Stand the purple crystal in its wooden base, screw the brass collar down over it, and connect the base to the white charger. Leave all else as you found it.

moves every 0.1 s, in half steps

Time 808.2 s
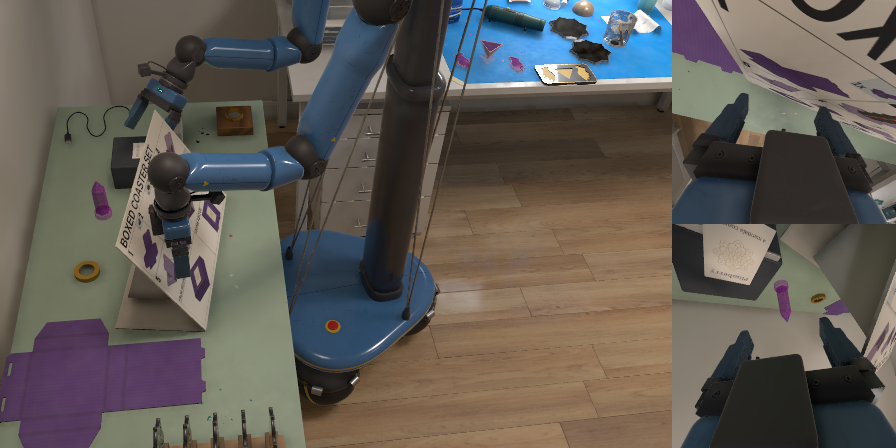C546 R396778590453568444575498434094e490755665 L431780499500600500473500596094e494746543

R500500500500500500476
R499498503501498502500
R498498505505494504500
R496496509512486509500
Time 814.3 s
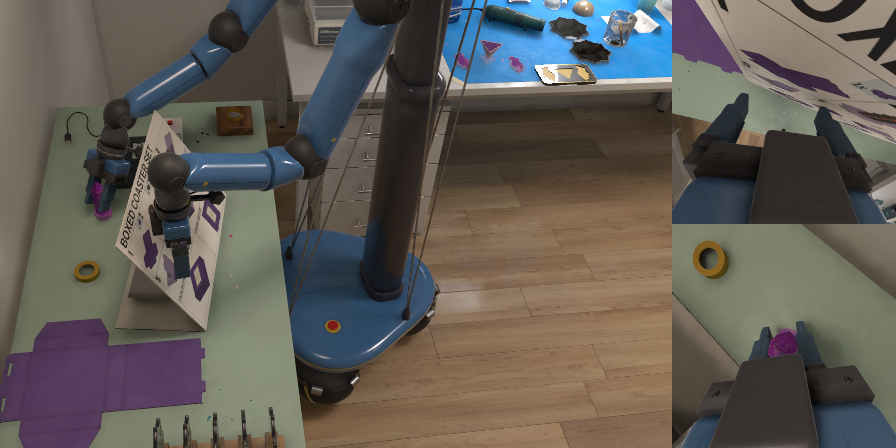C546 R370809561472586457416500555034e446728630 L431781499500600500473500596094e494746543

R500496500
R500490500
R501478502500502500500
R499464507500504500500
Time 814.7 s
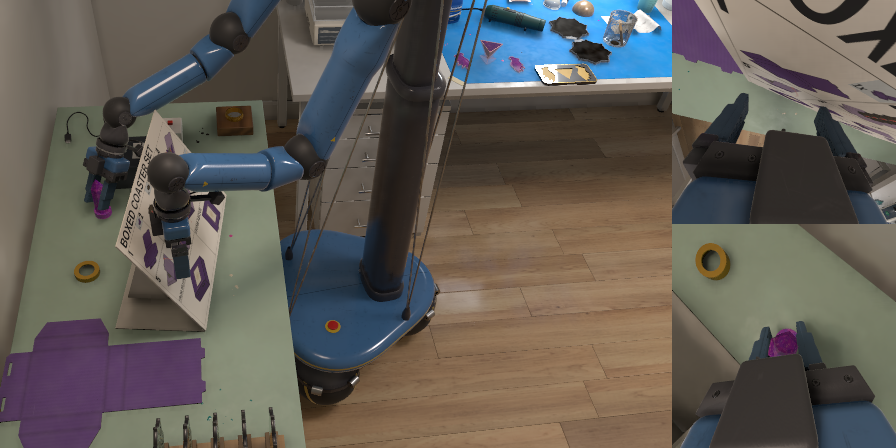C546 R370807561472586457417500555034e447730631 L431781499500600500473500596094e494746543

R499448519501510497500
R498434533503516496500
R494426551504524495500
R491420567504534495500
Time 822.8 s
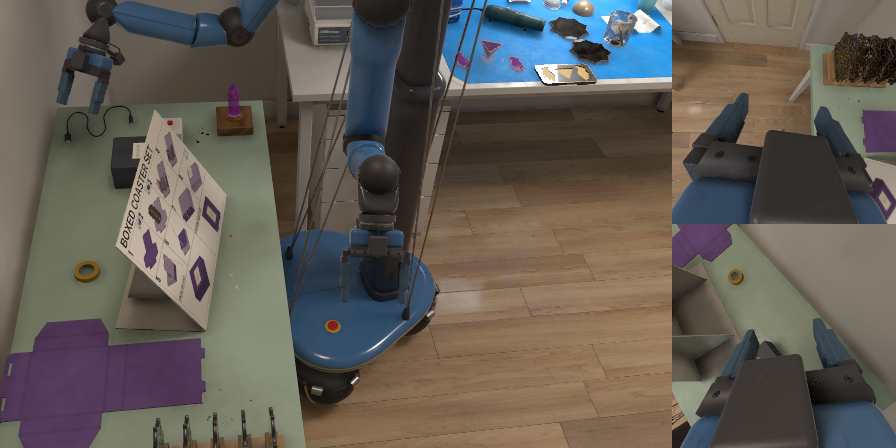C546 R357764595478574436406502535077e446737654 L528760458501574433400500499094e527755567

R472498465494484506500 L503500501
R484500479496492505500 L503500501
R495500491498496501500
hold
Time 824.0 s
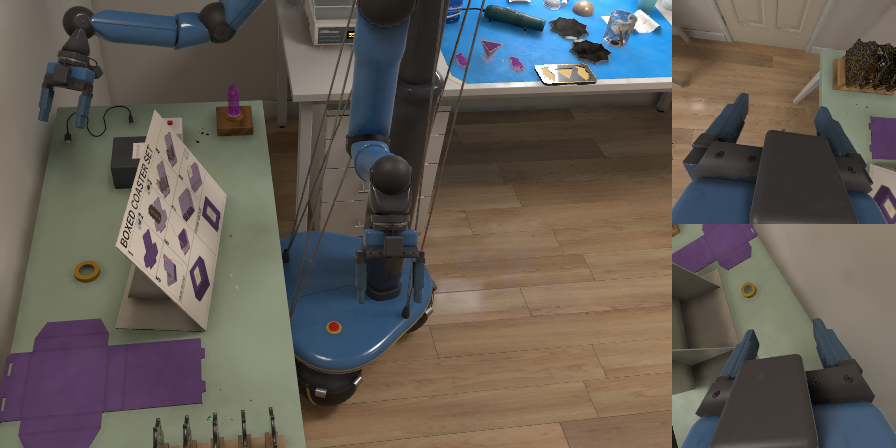C546 R354763576486571431402500519077e436732645 L538759458505574433400500492094e529755566

B514504562
B514505565
B514504564
B513503558
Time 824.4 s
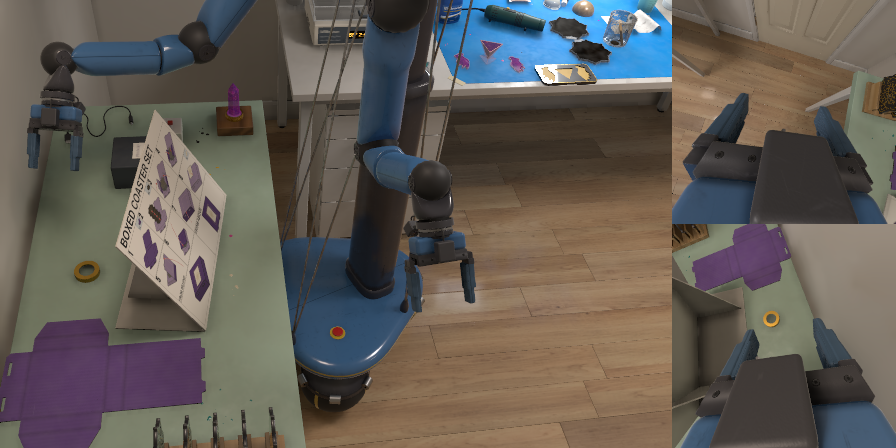C546 R361764538500571430400501500077e428732622 L564760458518574436404500473094e534755563

B510502548
B507502533
B504501516
hold
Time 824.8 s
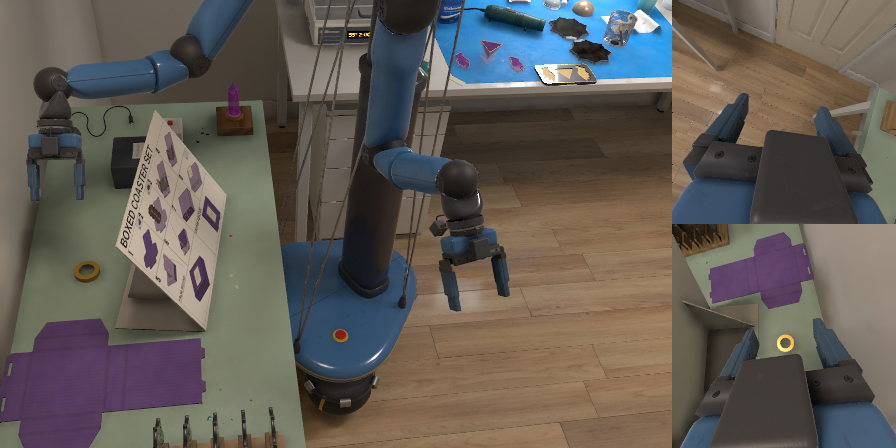C546 R368763519508571430401500490077e426732609 L578760460525574438407500463094e538755562

hold
R499498507500498500500
R499498510500494500500
R497498515500490500500
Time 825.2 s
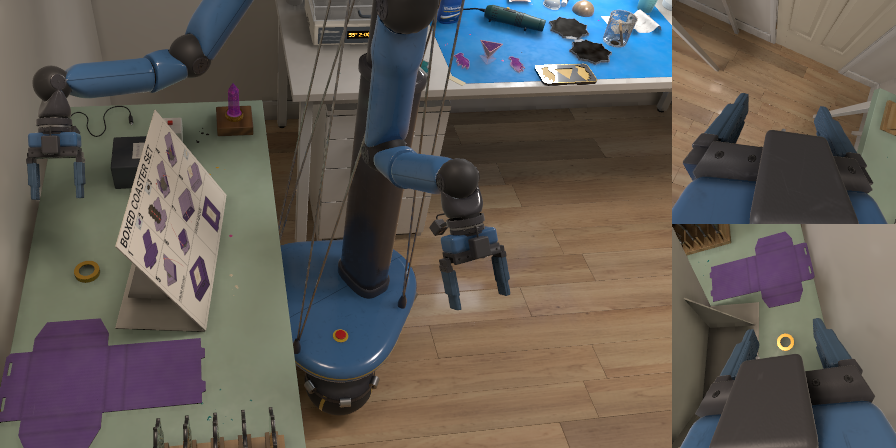C546 R368763520509571430401500488077e425732610 L578759461525574438407500463094e538755562

R495498523500488500500
R493496529500486500500
R495496532500484500500
R495496532498484501500
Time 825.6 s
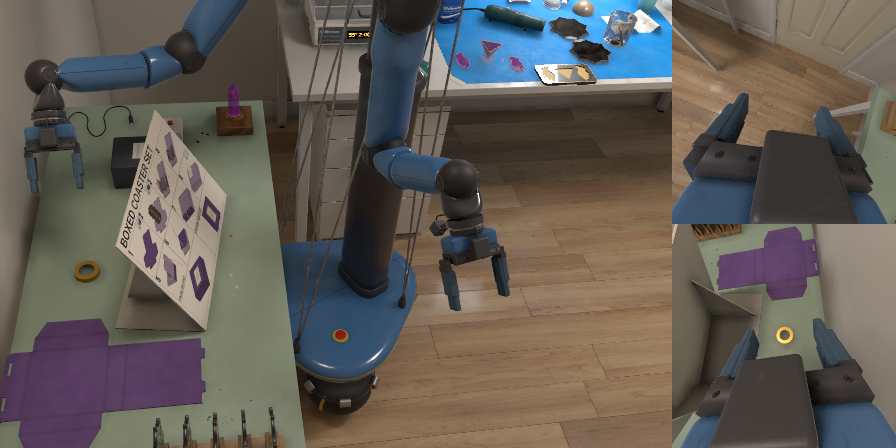C546 R366763526516571432403500477077e422731612 L578760461525574438407500463094e538755562

R495494528498484501500
R494496519500488500500
R499500510
R500500504500498500500
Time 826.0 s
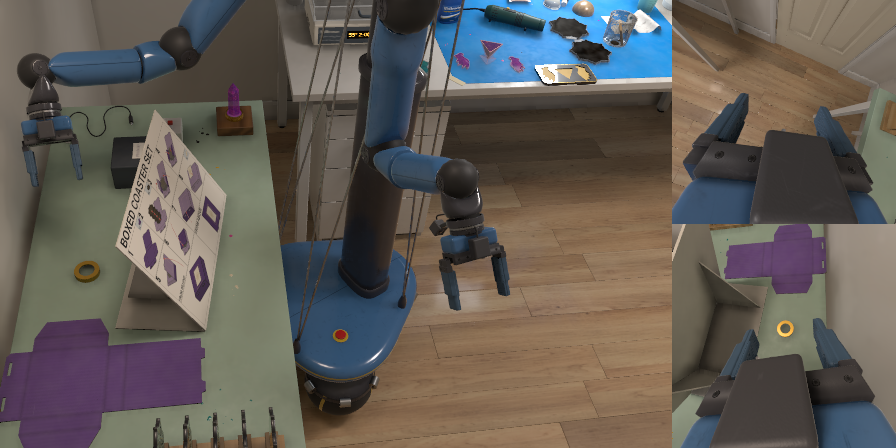C546 R365762531522571433405500469077e420729613 L578760461525574438407500463094e538755562

hold
hold
hold
hold
R500506500 L500506500
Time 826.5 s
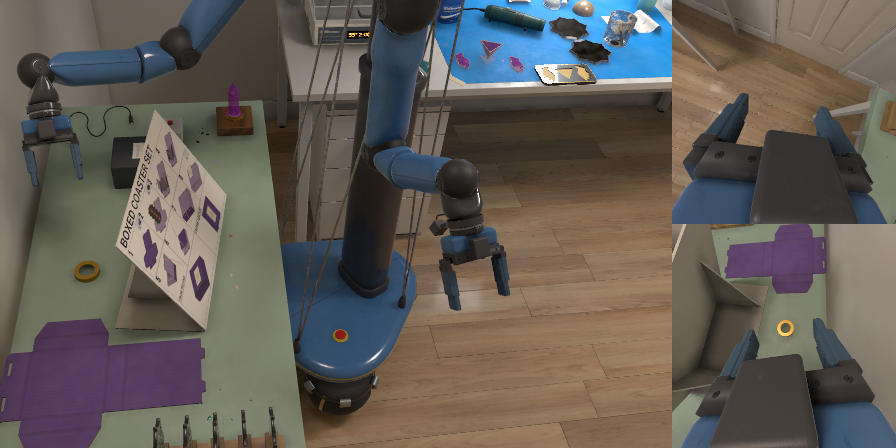C546 R365762531522571433405500469077e420729613 L578760461525574438407500463094e538755562

R500516500e497514499 L500516500e500516500
R500528500e497530499 L500528500e501532497
R500536500e498540501 L500536500e501540497
R500544500e500540500 L500544500e499540503
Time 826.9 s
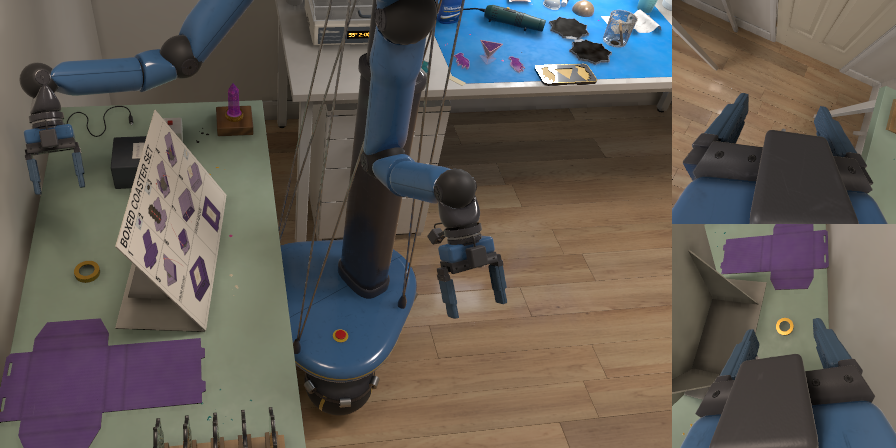C546 R365769531522571433405500469077e420735613 L578767461525574438407500463094e537761562

R500552500e500540500 L500550500e497540506
R500546500e500540500 L500546500e499540503
R500538500e500540500 L500540500e500540500
R500538500e500540500 L501538502e500540500
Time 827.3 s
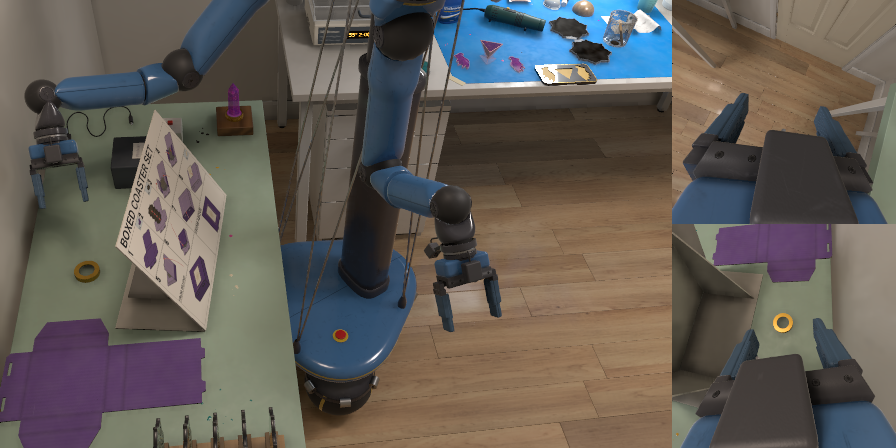C546 R365779531522571433405500469077e420744613 L578777461525574438407500463094e537770563

R501540502e500540500 L501538502e500540500
R501538502e500540500 L500538500e501540497
R500538500e498538501 L500538500e501540497
R500540500e497538499 L500540500e500540500
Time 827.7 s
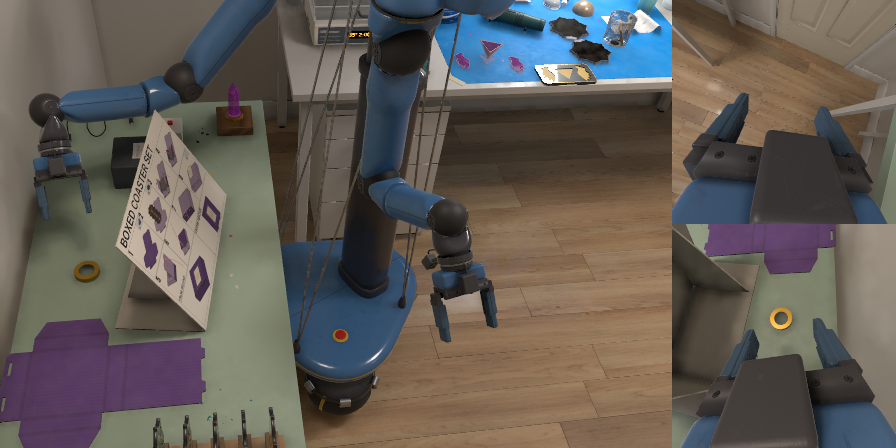C546 R365789531522571433405500469077e420753613 L578786461525574438407500463094e537779563

R500536500e499538498 L500538500e500540500
R500536500e500538500 L500536500e501540497
R500536500e500538500 L500536500e501540497
R500540500e500540500 L500538500e500540500
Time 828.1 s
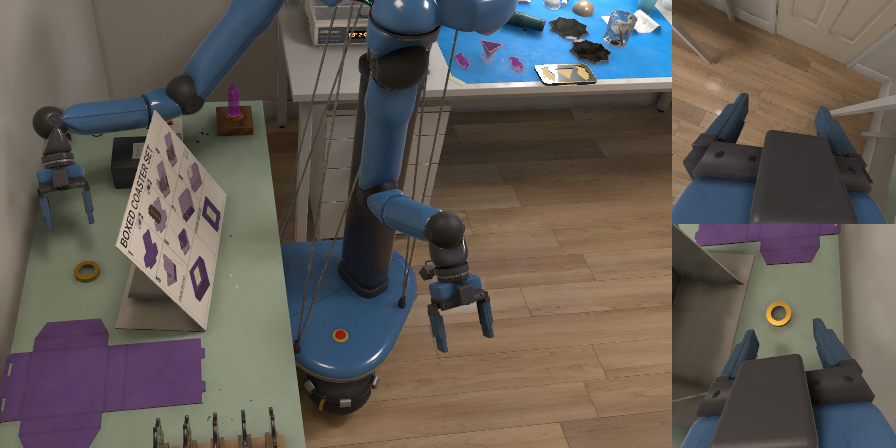C546 R365797531522571433405500469077e420762613 L578795461525574438407500463094e537787563

R500538500e500540500 L500540500e500540500
R500538500e500540500 L500538500e500540500
R500538500e500540500 L501538502e500540500
R501536502e500540500 L501534502e501540497
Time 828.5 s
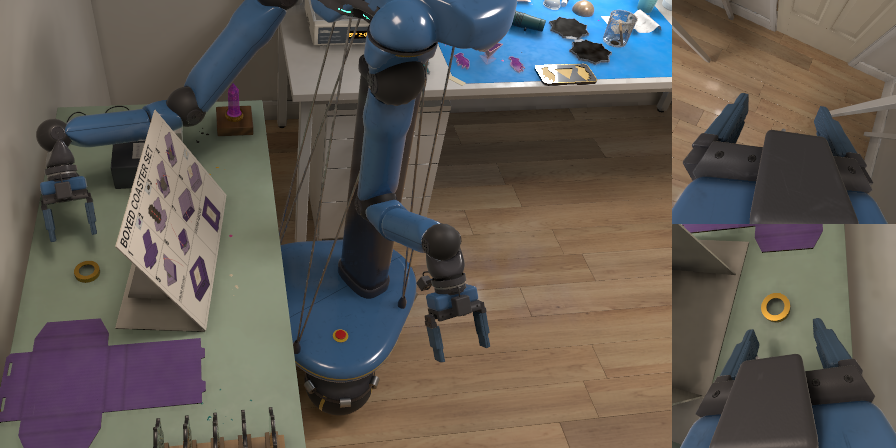C546 R365806531522571433405500469077e420771613 L578803461525574438407500463094e537796563

R501526502e497538499 L500526500e503540494
R500514500e497522499 L502514499e503524494
hold
hold
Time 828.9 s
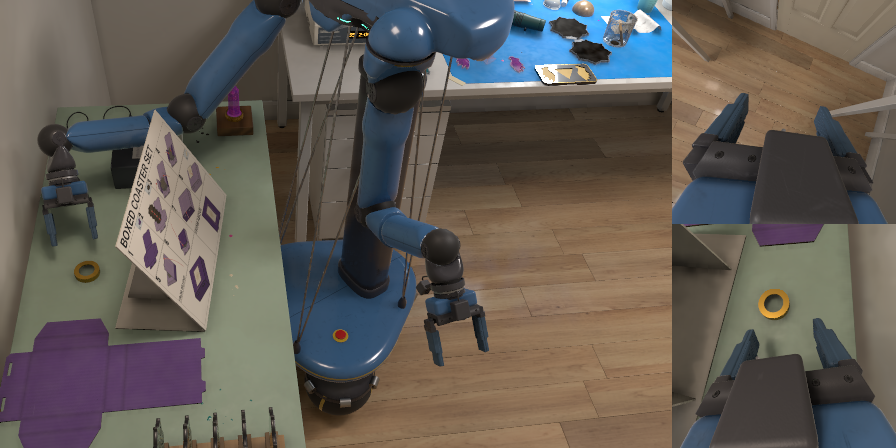C546 R365808531522571433405500469077e420776613 L578806461525574438407500463094e538802562

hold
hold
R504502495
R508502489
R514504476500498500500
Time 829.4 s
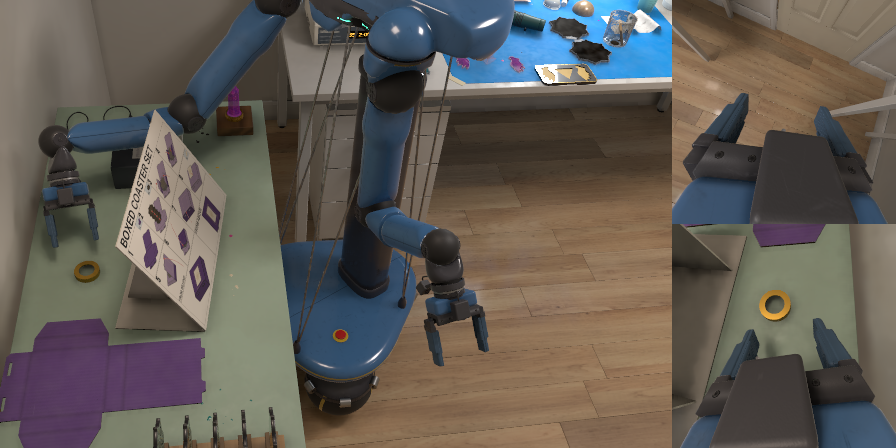C546 R366809530522571433405500469077e420776612 L578806461525574438407500463094e538802562

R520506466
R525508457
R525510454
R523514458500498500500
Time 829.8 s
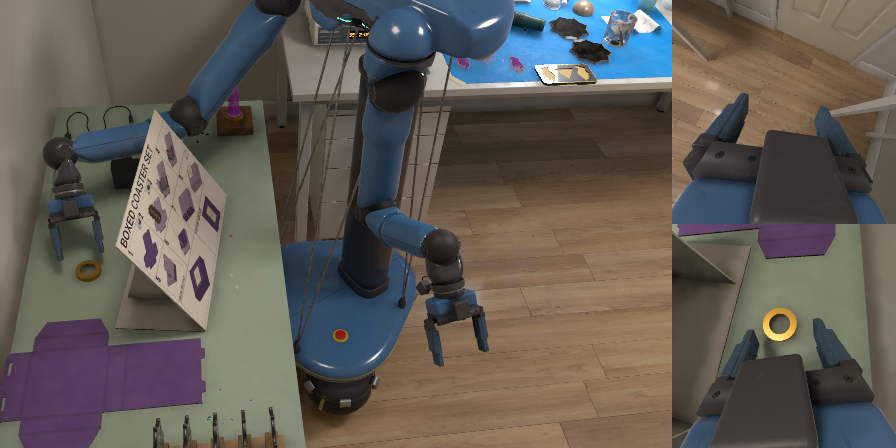C546 R371811521523571433405500468077e422775608 L578806461525574438407500463094e538802562

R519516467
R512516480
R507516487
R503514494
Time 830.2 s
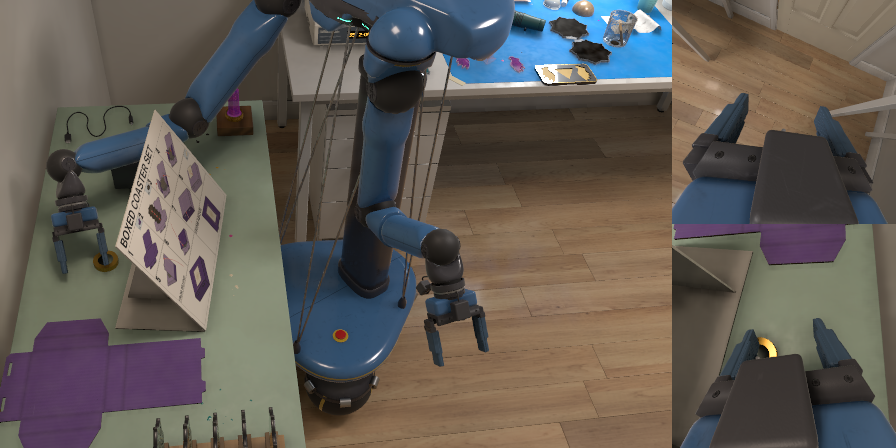C546 R374814516524570433406500467077e422773605 L578806461525574438407500463094e538802562

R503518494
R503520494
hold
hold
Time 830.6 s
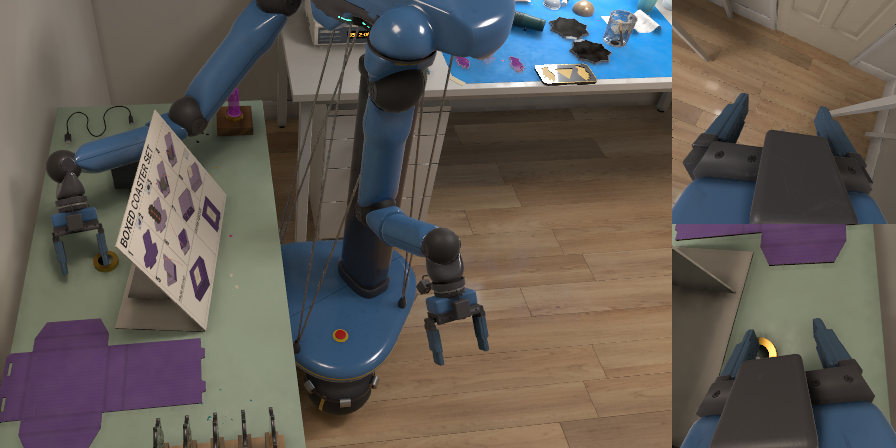C546 R374814516524570433406501467077e422772605 L579806461525574438407500463094e537801562

R502506499500500500500
R502494504
R507486508499498503500
R514480513502492504500 L500498500
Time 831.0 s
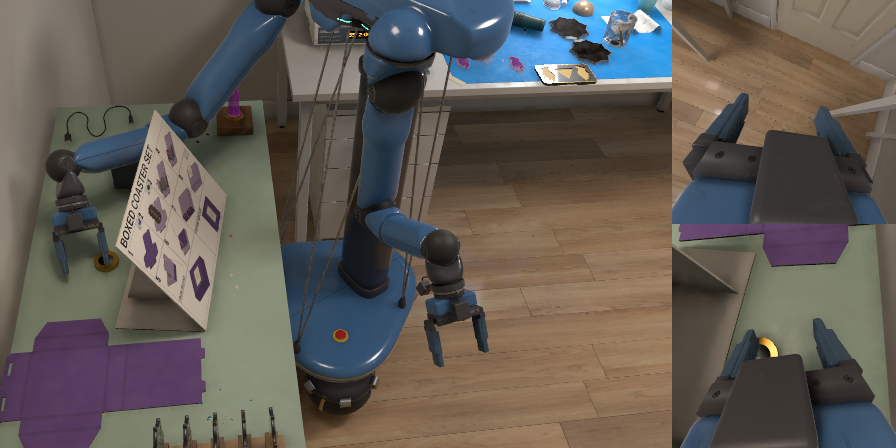C546 R375813516525570434406501465077e422774605 L578806461525574438407500463094e538802562

R525482521504486503500
R532490526504482503500
R532502526504482503500
R528510521504484503500
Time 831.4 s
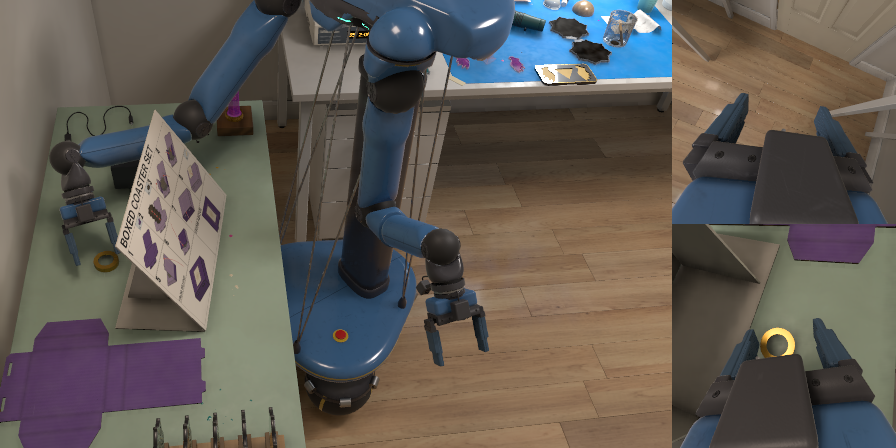C546 R381810521531573439411500454077e424776607 L578806461525574438407500463094e538802562

R519516515503488501500
R510520506
R504520503
R501516502
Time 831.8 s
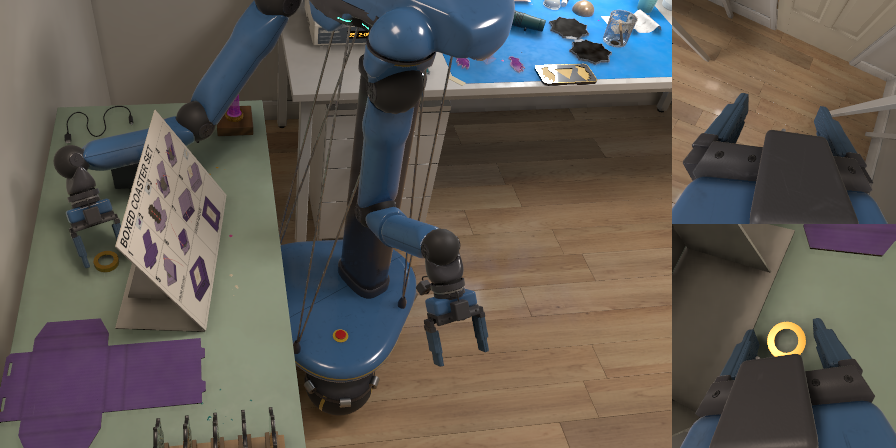C546 R384815523534574441414500450077e426778608 L578806461525574438407500463094e538802562

R500510500
R500506500
hold
hold
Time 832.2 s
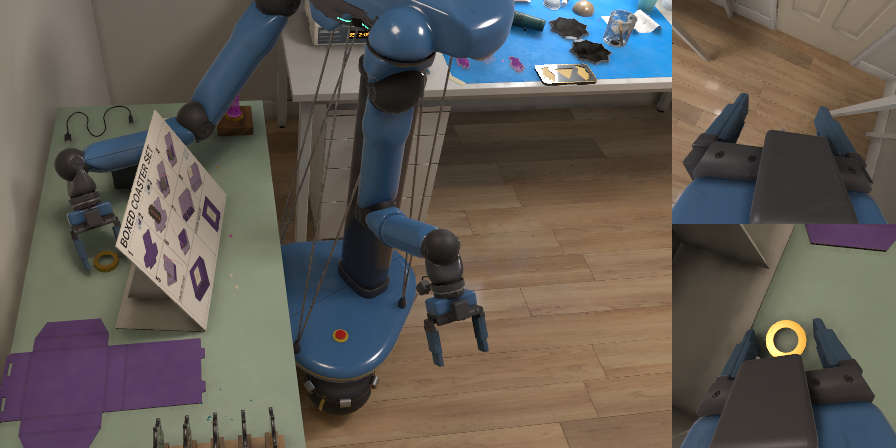C546 R384816523534573441413500450077e426778608 L578806461525574438407500463094e538802562

R500500500
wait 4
R499498498
hold
hold
hold
R501500502500498500460
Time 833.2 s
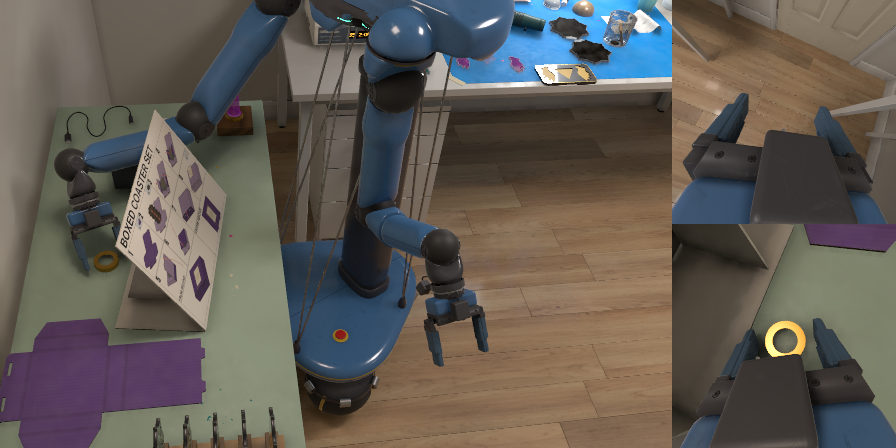C546 R384816523534574441414500450077e426777608 L578806461525574438407500463094e538802562

R501500502500498500460
R500498500500500500460
hold
R500500500500500500460
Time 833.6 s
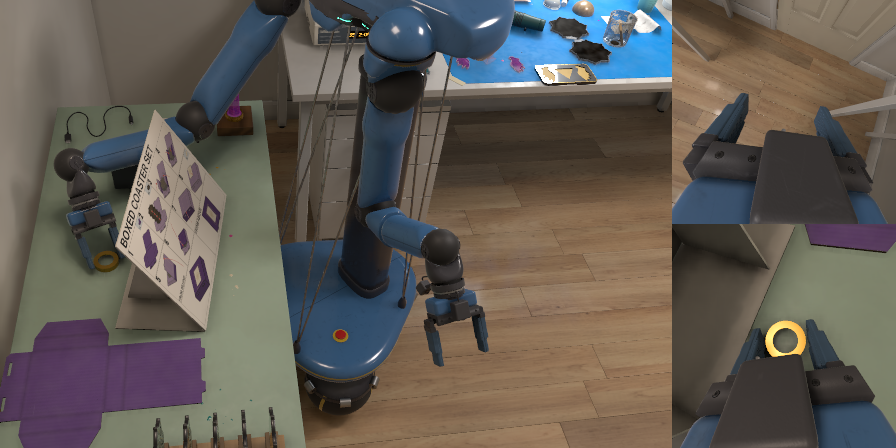C546 R384816523535574442414500449054e425777608 L578806461525574438407500463094e538802562

R500500500500500500460
R500500500500500500490
R500500500500500500490
R500498500500500500490
R500494500
R499488503
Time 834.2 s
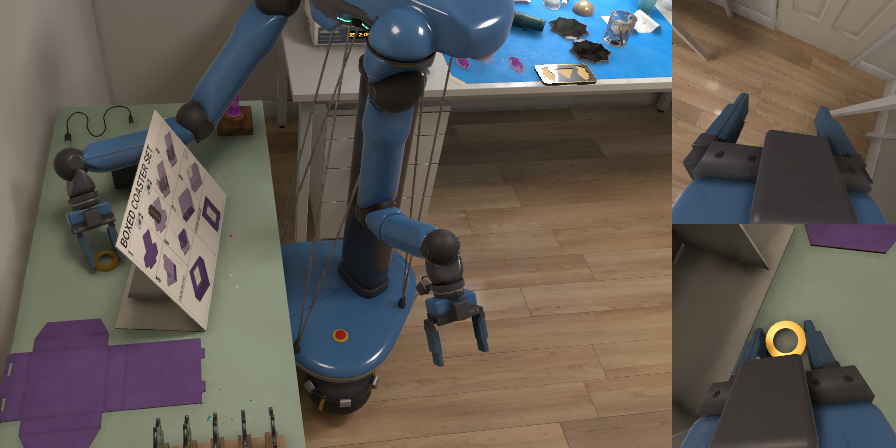C546 R384815523535574442414500449053e425777608 L578806461525574438407500463094e538802562

R495482507
R487480514
R477478524
R468480533
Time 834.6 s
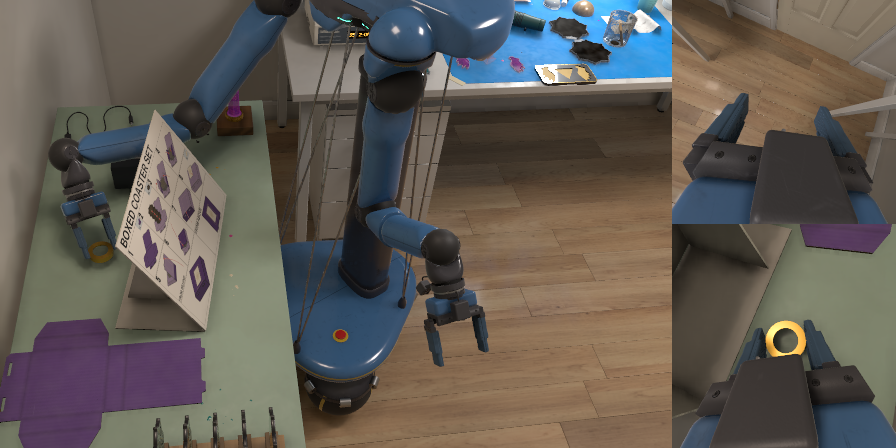C546 R380811527534574442414500449053e424777609 L578806461525574438407500463094e538802562

R458482541500498500500
R457488542
R462492539
R472496531
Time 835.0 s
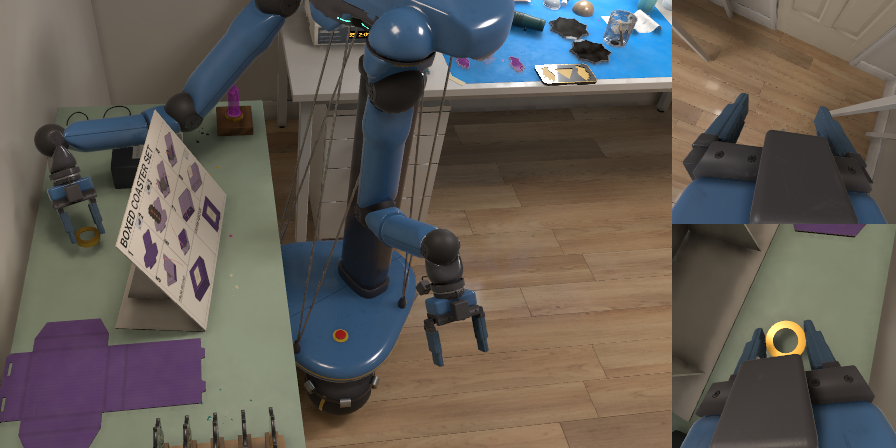C546 R371809536535573442414500449053e418774612 L578806461525574438407500463094e538802562

R480498522
R488498511
hold
R500498500501500502500
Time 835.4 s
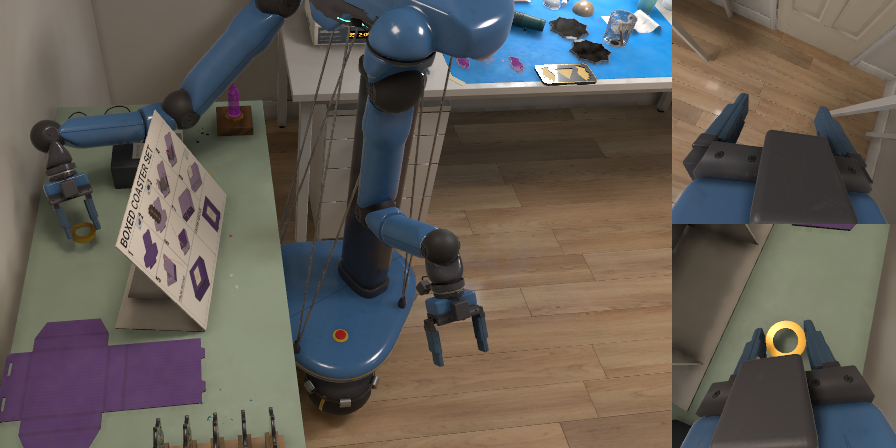C546 R369809538535574442414500449053e416773613 L578806461525574438407500463094e538802562

hold
hold
R500496500 L500498500
R500488500e498488501 L500490500e500490500
R500476500e500476500 L500476500e500476500
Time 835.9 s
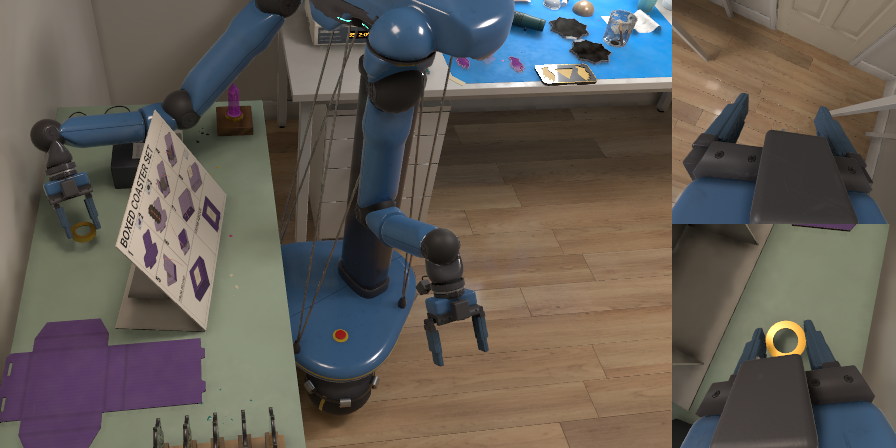C546 R369807538535574442414500449053e417772613 L578805461525574438407500463094e538801562

R500466500e500464500 L501466502e498464501
R501458502e500460500 L501458502e500460500
R501448502e498458501 L500448500e502458495
R500450500e497458499 L500450500e502460495
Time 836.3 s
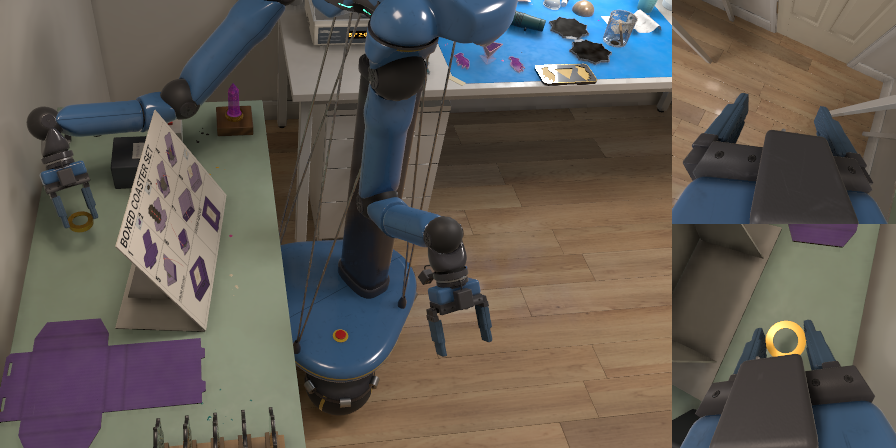C546 R369798538534574442414500449053e417764613 L578796461525574438407500463094e538792561

R500456500e497458499 L500456500e501460497
R500460500e500460500 L500460500e500460500
R500460500e500460500 L500458500e500460500
R501458502e500460500 L500458500e500460500
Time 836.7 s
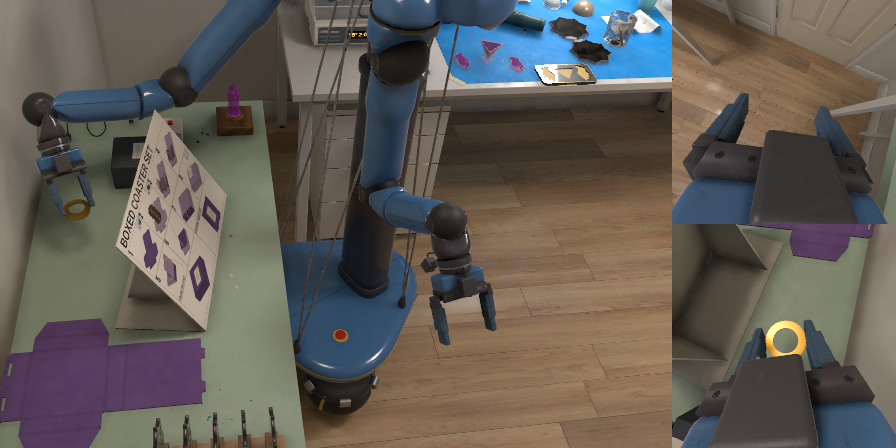C546 R369789538535574442414500449053e416755613 L578786461525574438407500463094e538783561

R501460502e500460500 L502460499e500460500
R500462500e500460500 L503462501e500460500
R500460500e500460500 L501460502e500460500
R500458500e500460500 L500460500e500460500
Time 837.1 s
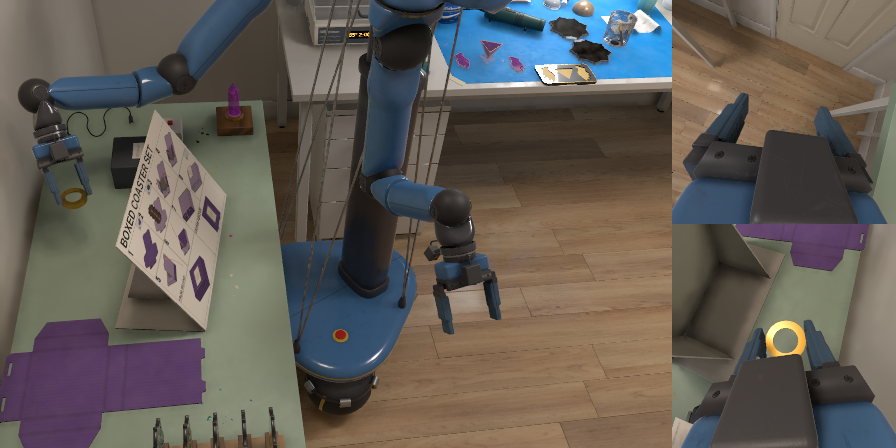C546 R369780538535574442414500449053e416746613 L578777461525574438407500463094e538774561

R503460501e500460500 L500462500e498460501
R503458501e500458500 L500458500e500458500
R500458500e500458500 L500458500e500458500
R500458500e497458499 L500458500e500460500
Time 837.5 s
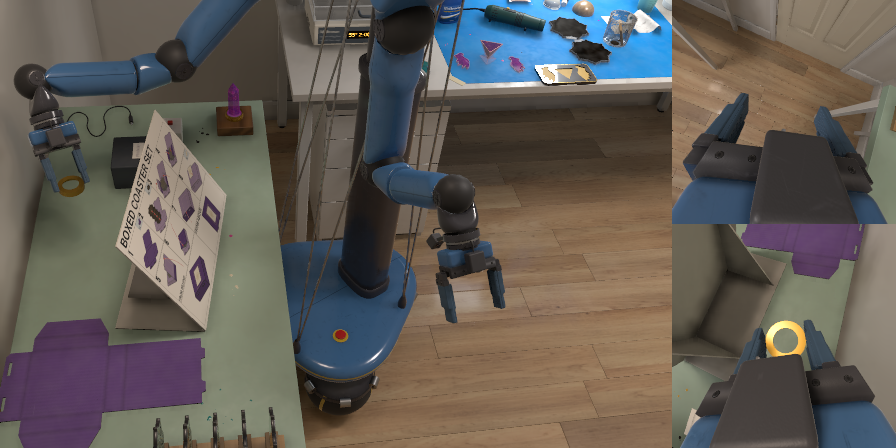C546 R369770538535574442414500449053e417737613 L578768461525574438407500463094e538765561

R500460500e500460500 L500462500e499460503
R500468500e500460500 L500468500e498460505
R500480500e500468500 L501480502e497468506
hold
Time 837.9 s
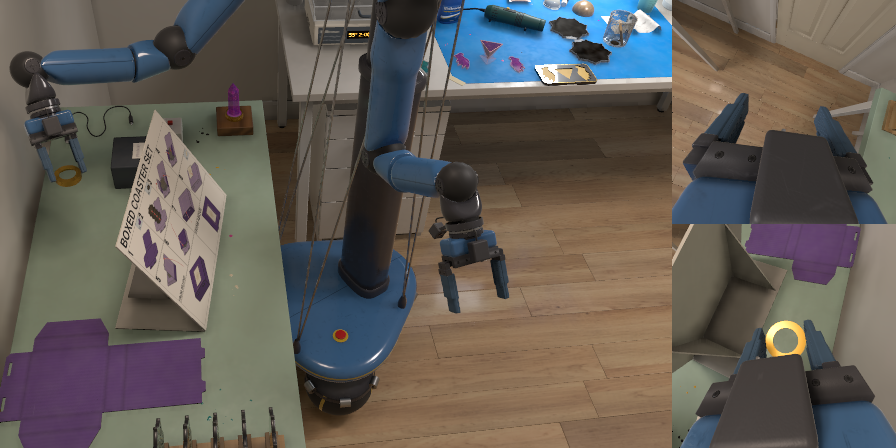C546 R369764538535574442414500448053e417728613 L578761461525574438407500463094e538757562

hold
hold
hold
L500498500
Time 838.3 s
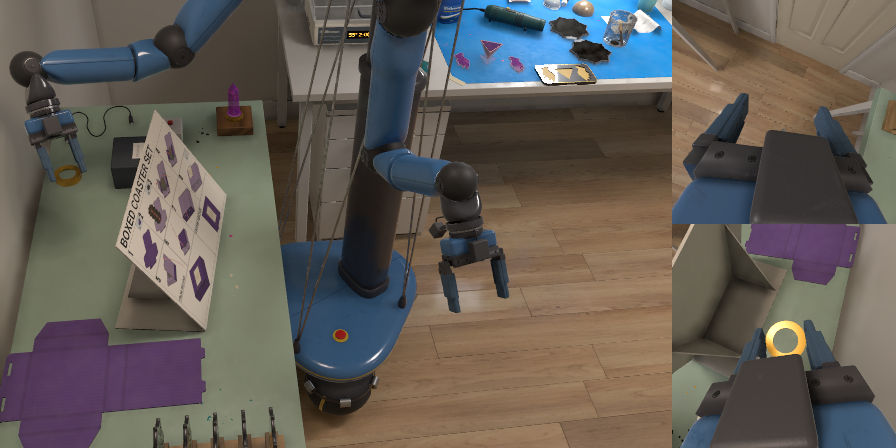C546 R369764538535574442414500449053e417728613 L578761461525574438407500463094e538757562

hold
B496500493
B489501481
B480502468
B473503456
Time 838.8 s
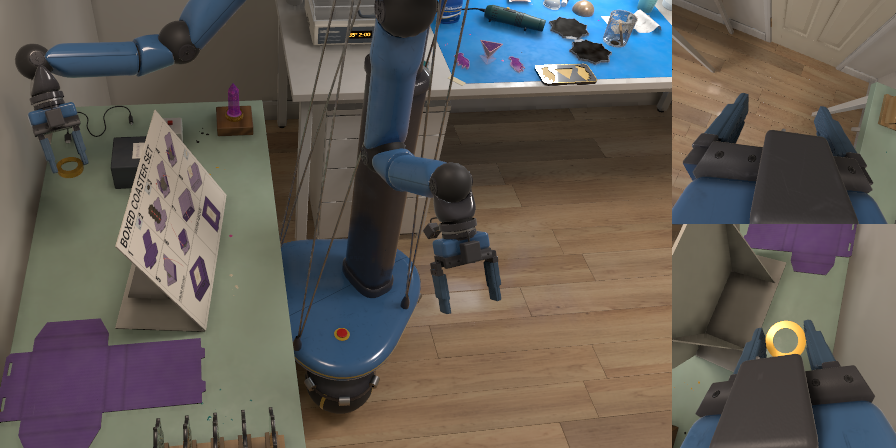C546 R368764548532574441412500453053e421728621 L573762460522574437405501468094e539757563

B467503445
B462504436
B459505430
B458506427
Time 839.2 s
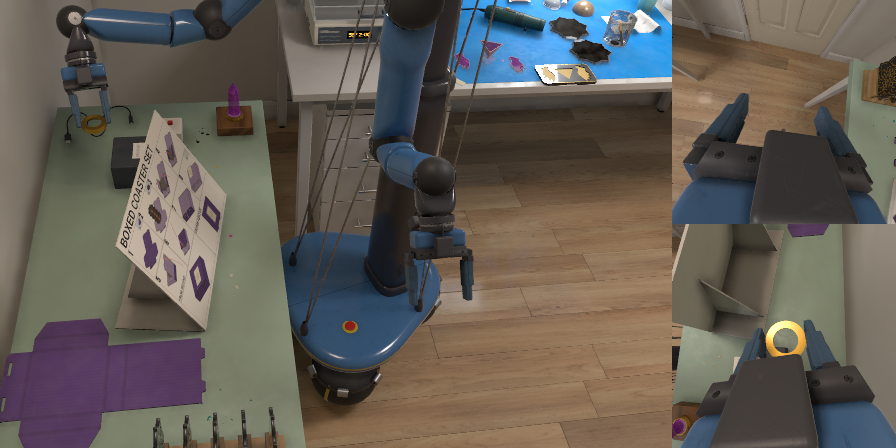C546 R373764587519574435404500471053e438728648 L557761461509574434401500487094e543757569

B458505427
B459505430
B461505434
B465504442
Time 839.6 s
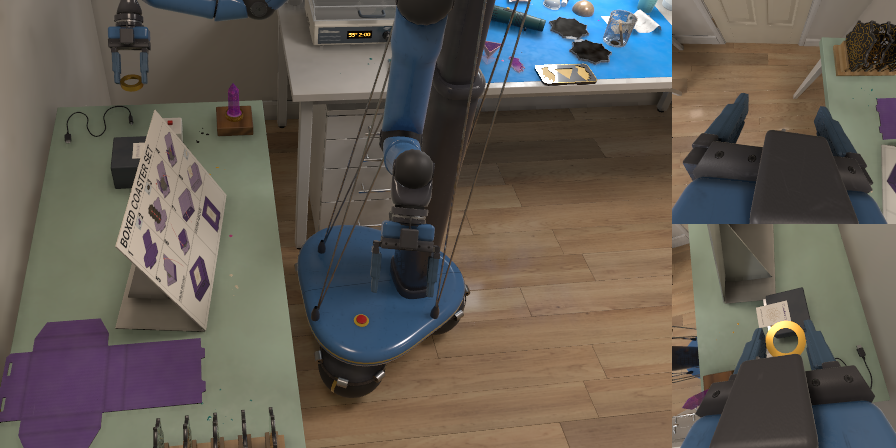C546 R387764628505574433400500492053e463728674 L540761466494574433400500509094e549757574

B472503452
B479502463
B486501476
B494500490
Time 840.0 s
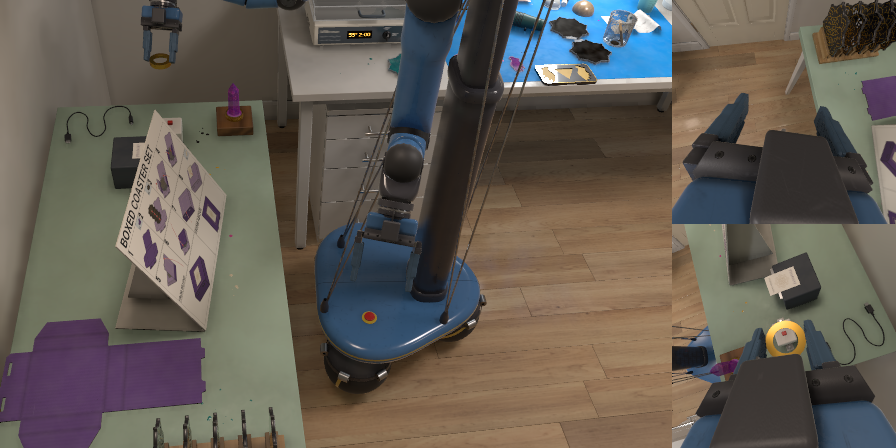C546 R399763649497574433400500504053e479728685 L531761470486574434402500520094e552757576

hold
hold
hold
hold
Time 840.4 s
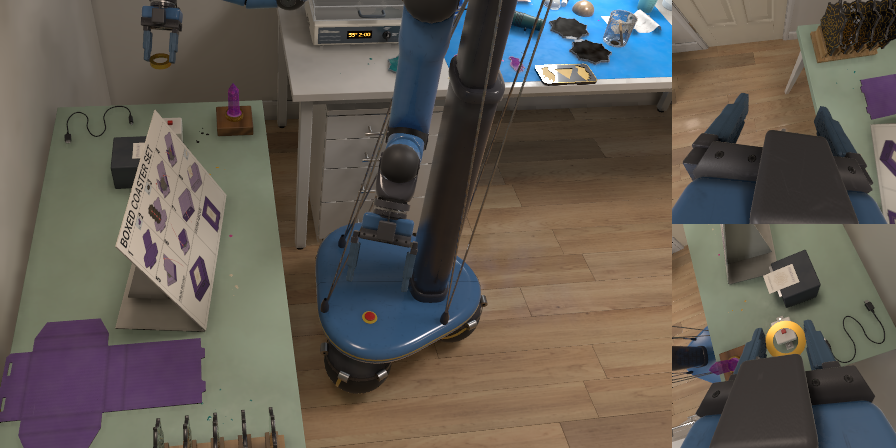C546 R398764649497574433400500504053e479728685 L530761469487574434402500521094e552757576

hold
hold
hold
hold
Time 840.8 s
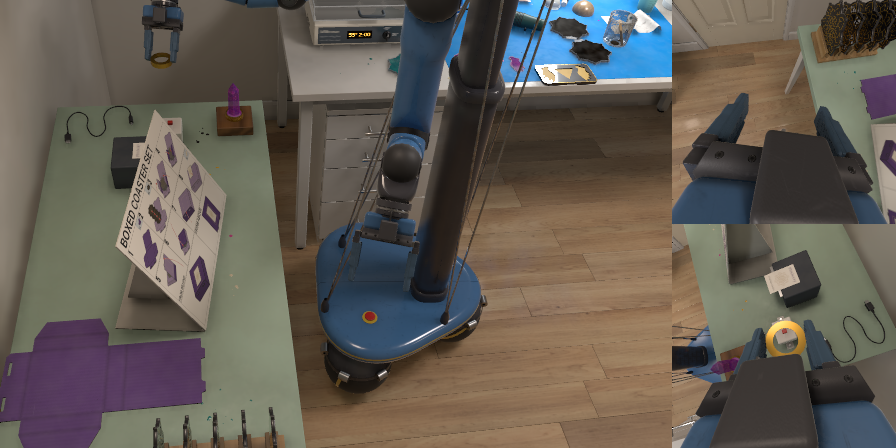C546 R398764650497574433400500504053e480728685 L531761470486574434402500521094e552757576

R507504501
R520506503
R537510505500498500500
R551516506
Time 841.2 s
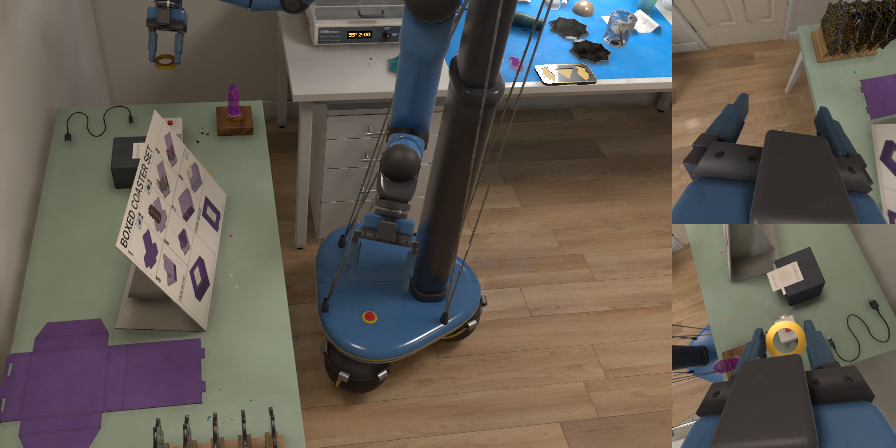C546 R402765650497574433400500504053e483732686 L530761470486574434402500521094e552757576

R568524508497498499500
R583528510497496499500
R590530510
R592528510499496498500
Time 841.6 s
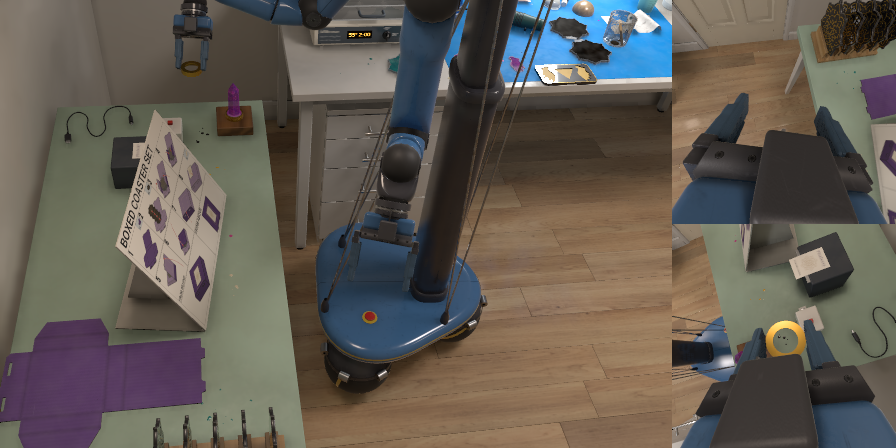C546 R419771652498574432400500502053e499744686 L530761470486574434402500521094e552757576

R587524510
R578520510
R564516509500498500500
R550514505
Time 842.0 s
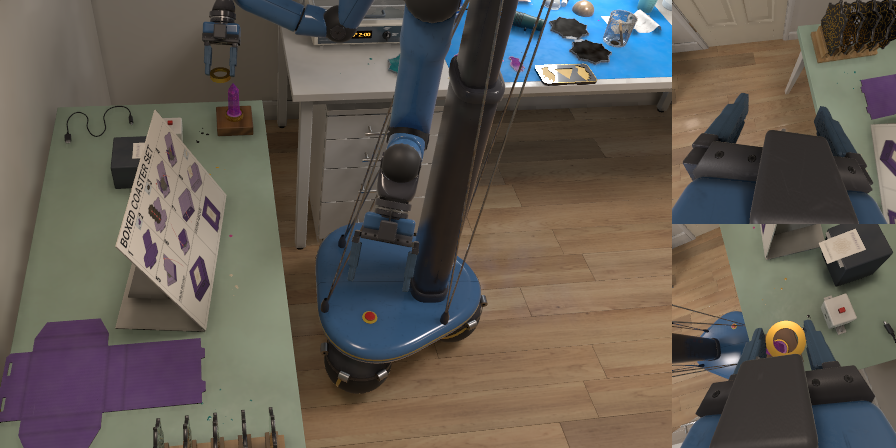C546 R437776654499573432400500501053e514751686 L531761470486574434402500521094e552757576

R536510503
R524508503
R513506502
R505504502
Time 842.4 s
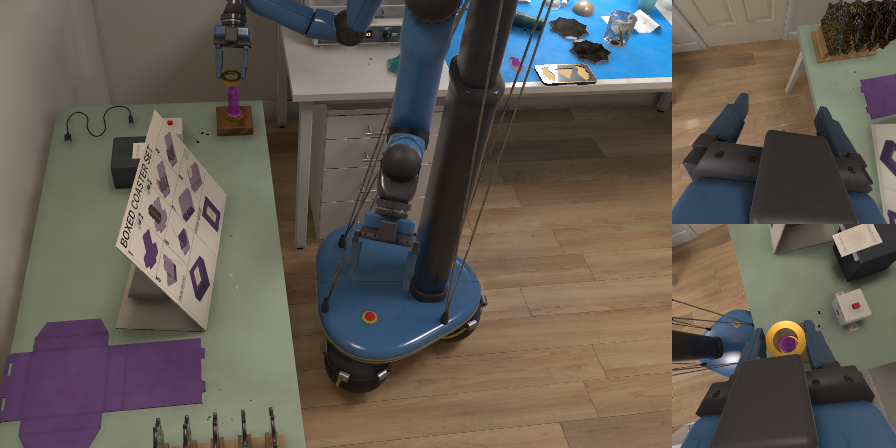C546 R443778655500573432400500501053e520753686 L531761470486574434402500521094e552757576

hold
hold
R500500500
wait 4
R501500502
hold
